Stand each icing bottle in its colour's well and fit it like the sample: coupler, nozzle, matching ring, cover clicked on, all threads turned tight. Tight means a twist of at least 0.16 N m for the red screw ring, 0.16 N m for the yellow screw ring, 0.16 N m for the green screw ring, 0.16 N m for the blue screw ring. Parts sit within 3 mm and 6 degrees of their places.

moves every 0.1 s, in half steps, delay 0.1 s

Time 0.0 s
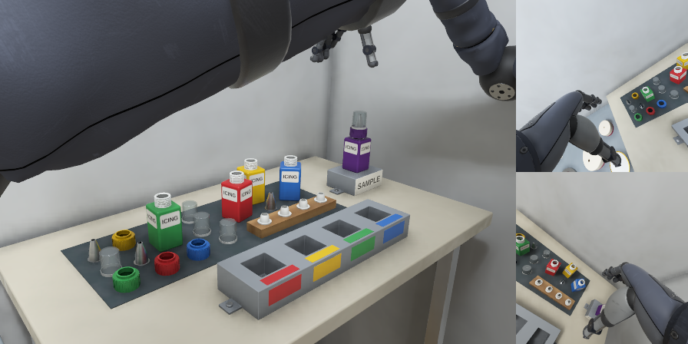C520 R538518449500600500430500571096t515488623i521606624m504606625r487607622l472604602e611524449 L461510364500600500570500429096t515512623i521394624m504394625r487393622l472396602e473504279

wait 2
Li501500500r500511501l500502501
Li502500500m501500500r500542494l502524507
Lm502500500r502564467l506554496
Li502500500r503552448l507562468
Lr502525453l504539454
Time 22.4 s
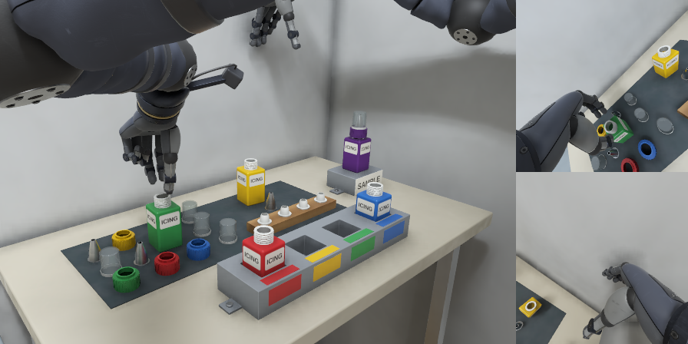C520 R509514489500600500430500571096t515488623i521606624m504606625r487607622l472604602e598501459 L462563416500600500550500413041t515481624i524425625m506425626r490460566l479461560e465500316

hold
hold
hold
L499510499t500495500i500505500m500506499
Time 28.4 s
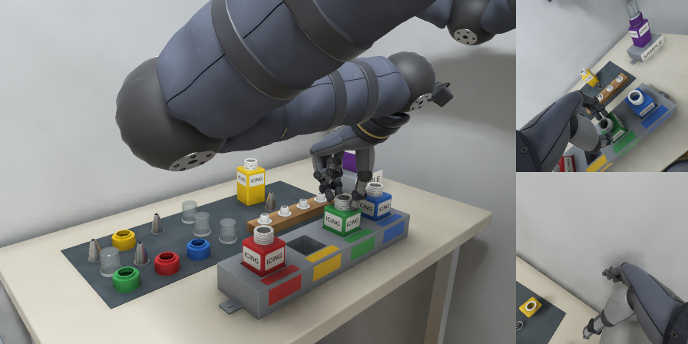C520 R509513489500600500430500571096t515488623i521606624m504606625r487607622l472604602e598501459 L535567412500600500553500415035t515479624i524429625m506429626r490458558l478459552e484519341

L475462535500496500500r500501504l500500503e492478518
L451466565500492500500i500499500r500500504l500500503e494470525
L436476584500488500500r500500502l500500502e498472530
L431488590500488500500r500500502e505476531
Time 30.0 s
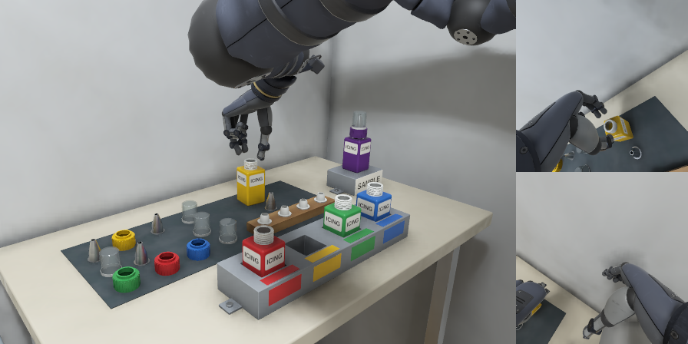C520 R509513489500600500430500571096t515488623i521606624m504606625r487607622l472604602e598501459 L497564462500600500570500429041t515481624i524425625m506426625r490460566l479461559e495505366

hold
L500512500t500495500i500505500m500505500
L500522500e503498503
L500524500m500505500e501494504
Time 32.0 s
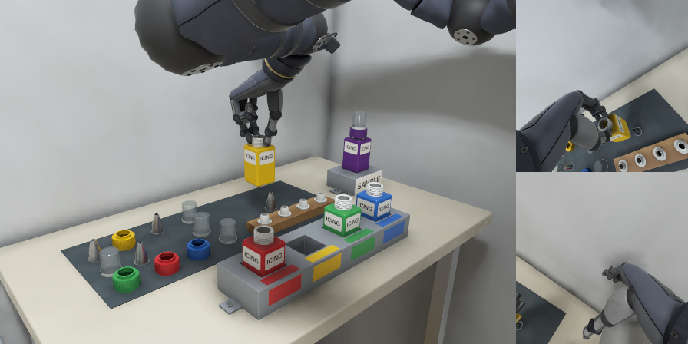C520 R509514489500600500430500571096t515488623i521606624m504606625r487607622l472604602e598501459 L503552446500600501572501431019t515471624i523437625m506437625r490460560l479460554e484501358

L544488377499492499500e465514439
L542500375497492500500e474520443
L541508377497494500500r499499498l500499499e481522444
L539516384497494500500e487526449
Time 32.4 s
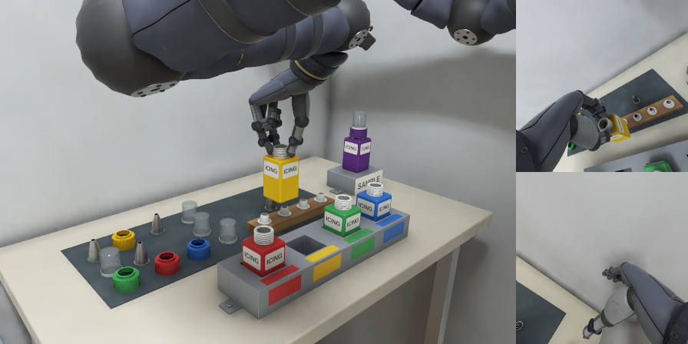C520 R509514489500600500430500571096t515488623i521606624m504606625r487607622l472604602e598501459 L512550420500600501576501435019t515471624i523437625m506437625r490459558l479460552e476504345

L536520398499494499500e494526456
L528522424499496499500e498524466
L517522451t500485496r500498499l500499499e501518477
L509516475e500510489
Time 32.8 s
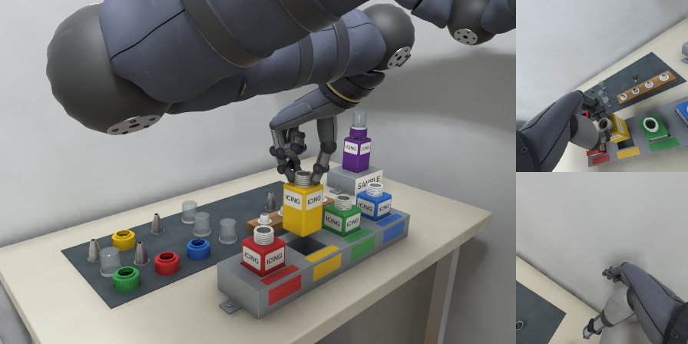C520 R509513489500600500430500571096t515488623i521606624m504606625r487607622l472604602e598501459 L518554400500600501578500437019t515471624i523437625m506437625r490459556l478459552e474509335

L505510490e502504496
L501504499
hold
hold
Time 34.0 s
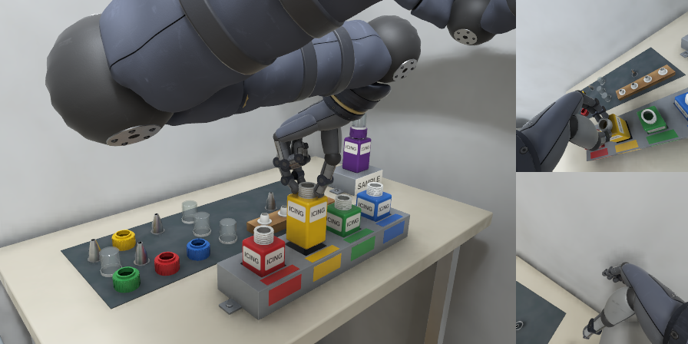C520 R509513489500600500430500571096t515488623i521606624m504606625r487607622l472604602e598501459 L519557399500600500578500437019t514471624i523437625m506437625r490457556l478458551e475511333

L500528500
L501532499
L501530499
L500526500
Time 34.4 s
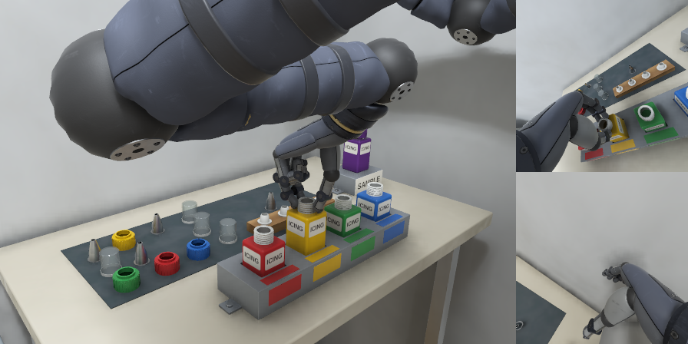C520 R509513489500600500430500571096t515488623i521606624m504606625r487607622l472604602e598501459 L519564399500600500578500437019t514471624i523437625m506437625r490457556l478458551e476513332

L500520500
L500512500e500500500
Le498496504
L500500500
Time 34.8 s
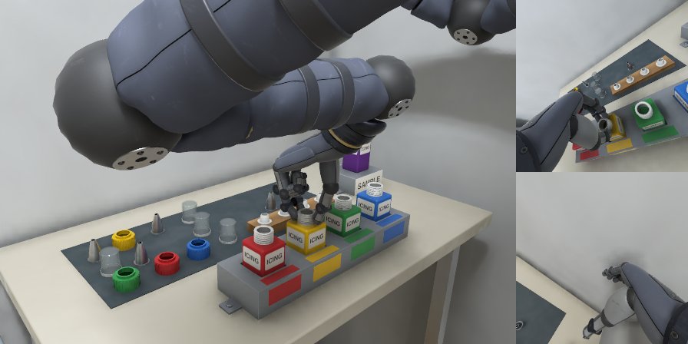C520 R509513489500600500430500571096t515488623i521606624m504606625r487607622l472604602e598501459 L519568399500600500578500437019t514471624i523437625m506437625r490457556l478458551e476515331

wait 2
Lt500492498i500504499m500504499
Lt501500500i500501500m500501500
L500498500t500501500i500498500m500498500
Lt500502500i500497500m500497500
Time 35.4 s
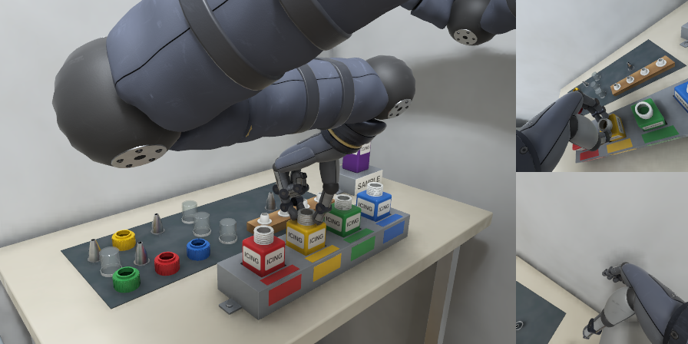C520 R509513489500600500430500571096t515488623i521606624m504606625r487607622l472604602e598501459 L519568399500600500578500437021t514472624i524437625m506437626r490457556l478458551e476515331

L500500500t500503500i500496500m500496500
L500496500t500506500i500493500m500493500r500501502l500501501
L500480500r500504503l501503503
L497462506t501503500i500495500r500501505l500501504
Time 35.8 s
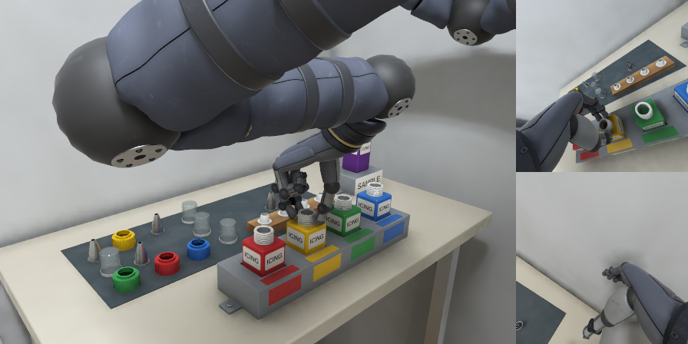C520 R509513489500600500430500571096t515488623i521606624m504606625r487607622l472604602e598501459 L519567399500600500578500437029t514476624i524433625m506432626r490457556l478458551e476514331

L482460539500504500500r500501504l501501503
L465470574500508500500r500498505l501500506e493466531
L455504595500510500500r500501505e500472535
L452538600500510500500r500501504e510490534
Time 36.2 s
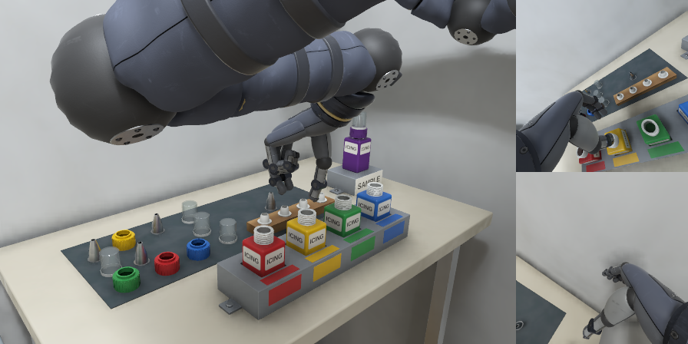C520 R509513489500600500430500571096t515488623i521606624m504606625r487607622l472604602e598501459 L515560407500600500576500435036t515479624i524428625m506428625r490459561l479460556e475510335

L458560589500510500500e519506532
L464566572501508501500r500500501e522514526
L476560547501506501500e519518518
L488546525e514516509
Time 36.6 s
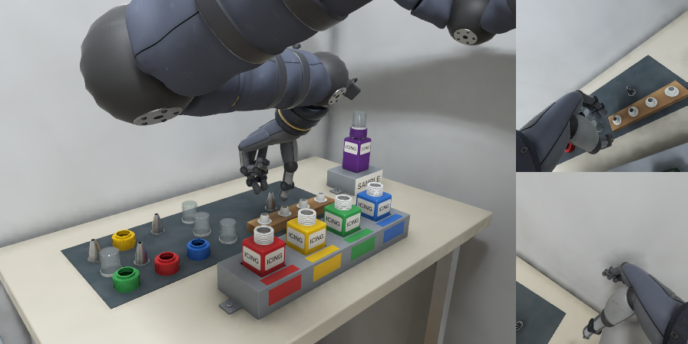C520 R509514489500600500430500571096t515488623i521606624m504606625r487607622l472604602e598501459 L506571426500600499571499430036t515479624i524428625m506428625r490460565l479460559e478510342

L495530510
L499516501
hold
hold
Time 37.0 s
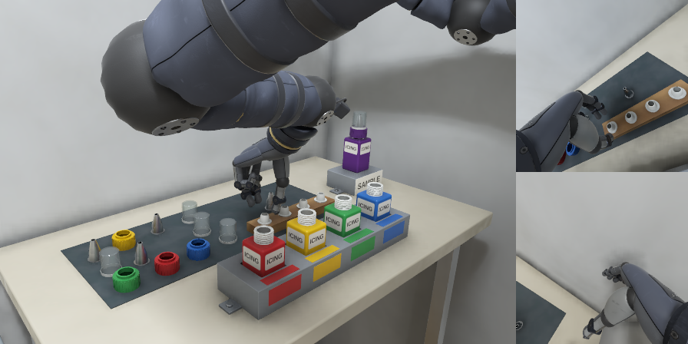C520 R509513489500600500430500571096t515488623i521606624m504606625r487607622l472604602e598501459 L504578430500600500570500429036t515479624i524428625m506428625r490460566l479460559e481512344

hold
L500512500t500495500i500505500m500505500
L500524500
L501526499t500495500i500505500m500505500
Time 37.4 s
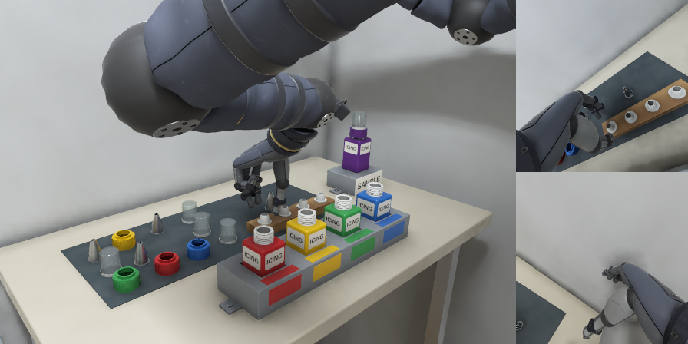C520 R509513489500600500430500571096t515488623i521606624m504606625r487607622l472604602e598501459 L504579430500600500570500429035t515478624i524429625m506429625r490460566l479460559e481513344

L500520500501502499500t500495500i500505500m500505500
L500512500t500496500i500505500m500505500
Lt500496500i500505500m500505500
Lt500496500i500505500m500506500
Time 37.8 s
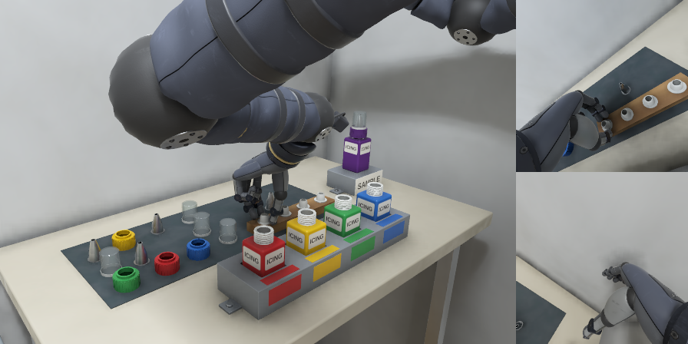C520 R509513489500600500430500571096t515488623i521606624m504606625r487607622l472604602e598501459 L504584430500600500570500428021t515472624i524436625m506436626r490460566l479460559e482515343

Lt500496500i500505500m500505500
Lt500495500i500505500m500506500
Lt500495500i500505500m500501499
Lt499500500i500506500
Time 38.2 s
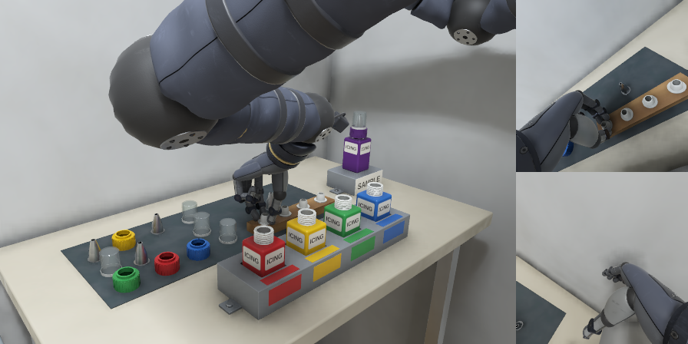C520 R509513489500600500430500571096t515488623i521606624m504606625r487607622l472604602e598501459 L504583430500600500570500428013t515468625i524441626m506440627r490460566l479460559e482515343

Li500504500
Lt500494498i499502499m500506498
L499498499t501488497i499503498m500508498r500500497l500500498
L500480497m500507498
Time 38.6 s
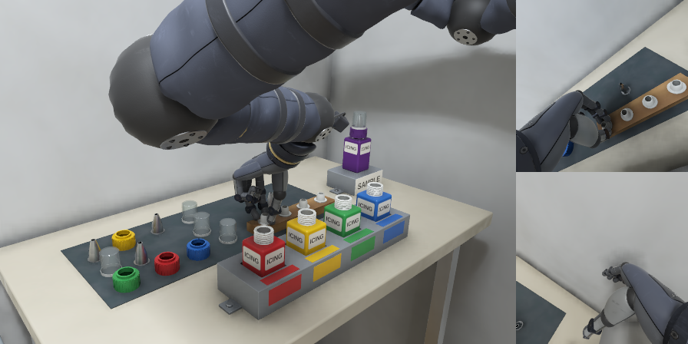C520 R509514489500600500430500571096t515488623i521606624m504606625r487607622l472604602e598501459 L504583430500600500570500428011t515468625i524444626m506440626r490460566l479460559e482515343

L503456494t501490497r500500497l501500497
L511426479t501493498i499505498m500504498r500500497e475468494
L521406458t501492498m500505498l501500498e467460485
L532410432r500500497l500500498e468470472
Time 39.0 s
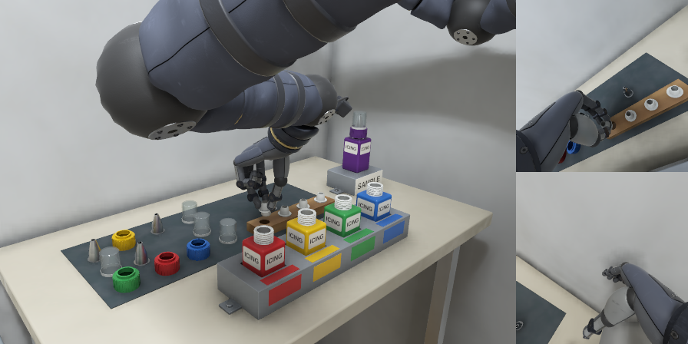C520 R509514489500600500430500571096t515488623i521606624m504606625r487607622l472604602e598501459 L505574428500600500570500428008t515466624i524444626m506442626r490460562l479460556e479511342

L541430409t502490497i498505498r500500497l500500498e476484462
L544454401t502488496m500506497l500500498e483496461
L544474407i498506498r500499497l500499498e490504466
L535494426l500499498e495508474
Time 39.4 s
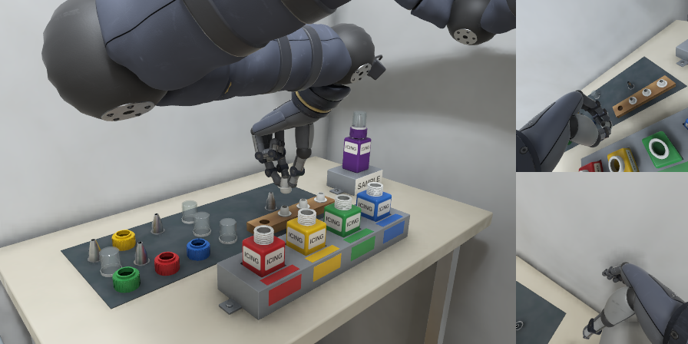C520 R509513489500600500430500571096t515488623i521606624m504606625r487607622l472604602e598501459 L513558410500600501570501428008t515466624i524444625m506442626r490460559l479460554e473507335

L524506450l500499498
L514512474
L505508490r499499499l500499499
L501506499
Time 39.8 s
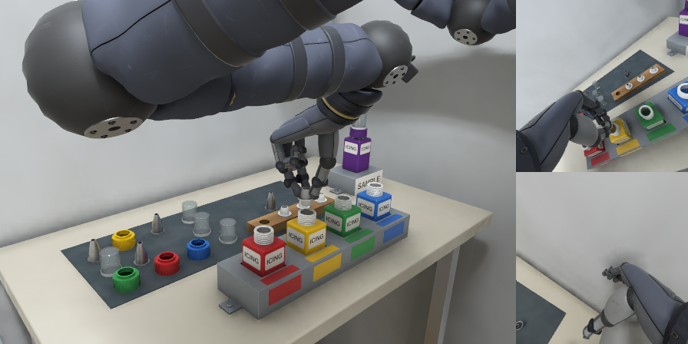C520 R509513489500600500430500571096t515488623i521606624m504606625r487607622l472604602e598501459 L519558399500600501570500428008t516466624i523444625m507442625r490459557l478459552e472509330

hold
Lr500498499
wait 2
L501502499
L501504499
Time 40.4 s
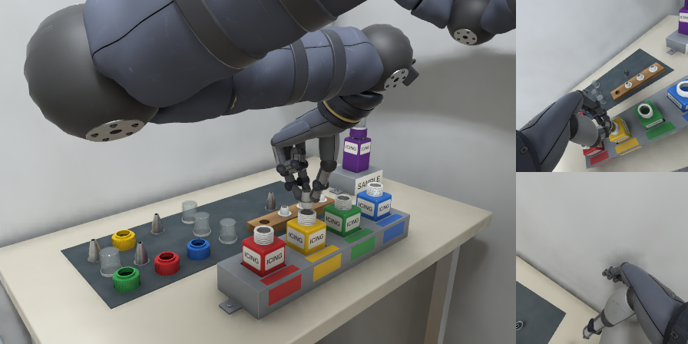C520 R509513489500600500430500571096t515488623i521606624m504606625r487607622l472604602e598501459 L519559399500600500570500428008t516466624i523444625m507442625r490457556l478458551e473509330

L501510499
L501514499
L500514500
L500514500
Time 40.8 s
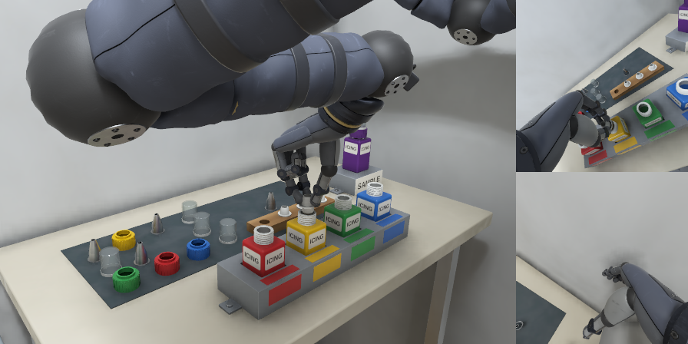C520 R509513489500600500430500571096t515488623i521606624m504606625r487607622l472604602e598501459 L519561398500600500570500428008t516466624i523444625m507442625r490457556l478458551e473510330

L500512500
L500508500
hold
hold
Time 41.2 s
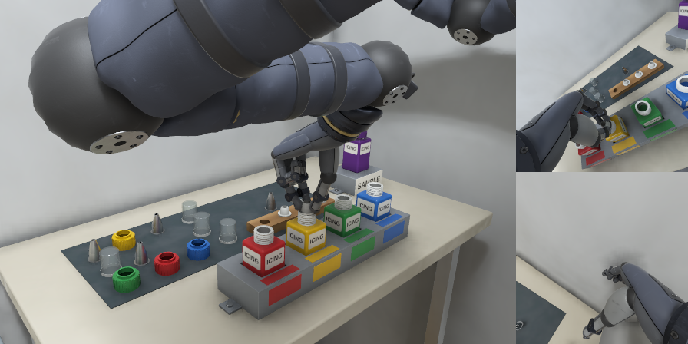C520 R509513489500600500430500571096t515488623i521606624m504606625r487607622l472604602e598501459 L519564398500600500570500428008t515466624i523444625m507442625r490457556l478458551e474511329

Lt501494499i500503499m500503499
L499500499t501500500i500501500m500501500
Lt500501500i500498500m500498500
L500500500t500502500i499497500m500497500
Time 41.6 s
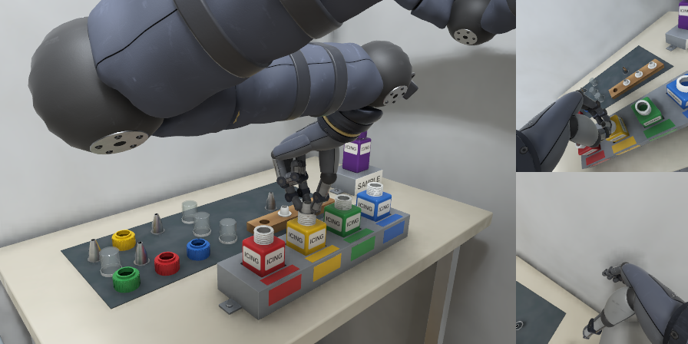C520 R509513489500600500430500571096t515488623i521606624m504606625r487607622l472604602e598501459 L519564398500600500570500428009t516467625i524444626m507442626r490457556l478458551e474511329

Lt500503500i500496500m500495500
L500496500t500508500i500490500m500491500r500501502l500501501
L500482500i500490500m500491500r500504503l500500503
L500468506t499504500m500494500r500501505l500501503
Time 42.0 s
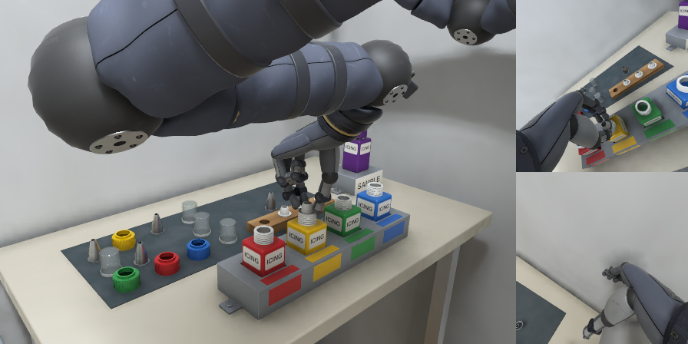C520 R509513489500600500430500571096t515488623i521606624m504606625r487607622l472604602e598501459 L519563398500600500570500428022t516472625i524437625m507435625r490457557l478459552e473511329

L495468538i500497500m500498500r500501504l501502506e502482531
L489476573r500500507e508478553
L487500594r500501505
L487524600r500500504l500500502
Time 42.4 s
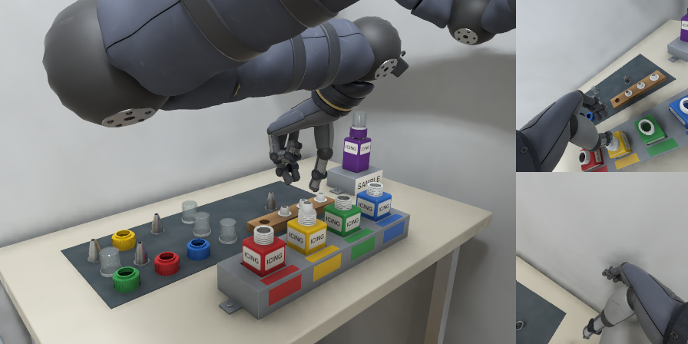C520 R509513489500600500430500571096t515488623i521606624m504606625r487607622l472604602e598501459 L518557409500600500570500428029t515475625i524432625m507431625r490460563l479461558e474508335

L486542599l500500502
L487552592r500500501
L489558579e538514546
L491560566e537514539
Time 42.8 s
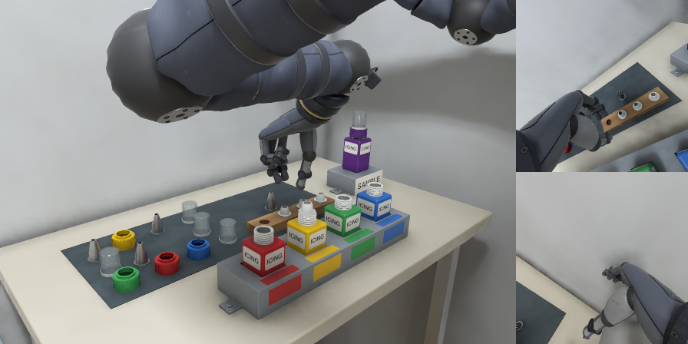C520 R509513489500600500430500571096t515488623i521606624m504606625r487607622l472604602e598501459 L515567430501600499570499428028t515475625i524432625m507431625r490460566l478461560e481510347

L493554542501500501500e530516524
L498542521e521516511
L498526507e511512503
L499514501e504506502
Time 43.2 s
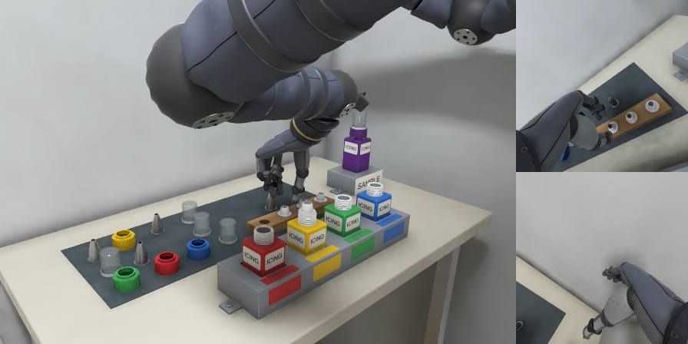C520 R509514489500600500430500571096t515488623i521606624m504606625r487607622l472604602e598501459 L514577438500600499570499428028t515475625i524432625m507431625r490460566l478461560e487513353

hold
hold
hold
L501512499t500494500i500505500m500505500
